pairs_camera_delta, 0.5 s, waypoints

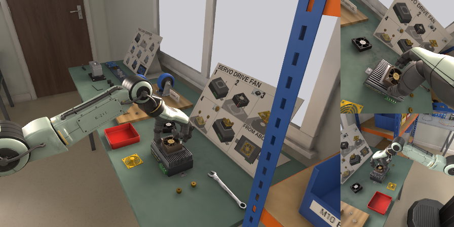R 5 95 833, -1 87 50, 88 -23 41, 78, tips 19 8 148, 31 104 150, 9 105 150, -13 48 80. Camera 592, 0 -86 -50

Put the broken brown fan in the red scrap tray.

position x=-1 y=+4 z=+3 rotation rx=+0.1 ry=+0.1 rz=-0.1 grip=-1 thumb thumb_x=+0 thumb_y=+2 thumb_z=+0 index index_x=+0 index_y=-1 index_z=+0 middle middle_x=+0 middle_y=-1 middle_z=+0 ring ring_x=+0 ring_y=+0 ring_z=+0
